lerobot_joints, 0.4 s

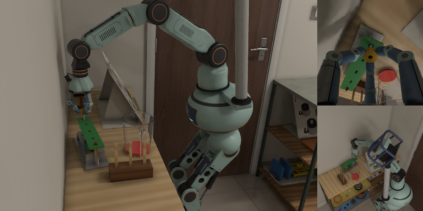R joints -16 43 67 -2 62 -170, 589 169 139, 0 0 -100, -99 -11 0, 24, tips 0 -19 146, 17 10 145, -18 10 146. Torso joints 269. Base. Camera 576 1390 697, -22 -89 -41, -97 23 3
{"j1.pos": -15.7, "j2.pos": 43.2, "j3.pos": 66.9, "j4.pos": -2.3, "j5.pos": 61.8, "j6.pos": -169.7, "grip.pos": 17, "thumb_x.pos": 0.0, "thumb_y.pos": -19.1, "thumb_z.pos": 146.0, "index_x.pos": 17.4, "index_y.pos": 10.2, "index_z.pos": 145.4, "middle_x.pos": -17.5, "middle_y.pos": 10.1, "middle_z.pos": 145.6, "t1.pos": 268.7, "forward.pos": 0.0, "left.pos": 0.0, "turn_left.pos": 0.0}

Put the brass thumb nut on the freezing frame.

{"j1.pos": -15.6, "j2.pos": 43.3, "j3.pos": 67.1, "j4.pos": -2.3, "j5.pos": 61.5, "j6.pos": -169.9, "grip.pos": 6, "thumb_x.pos": 0.0, "thumb_y.pos": -7.2, "thumb_z.pos": 141.0, "index_x.pos": 4.8, "index_y.pos": 3.2, "index_z.pos": 138.8, "middle_x.pos": -4.5, "middle_y.pos": 2.3, "middle_z.pos": 138.7, "t1.pos": 268.8, "forward.pos": 0.0, "left.pos": -0.2, "turn_left.pos": 0.0}
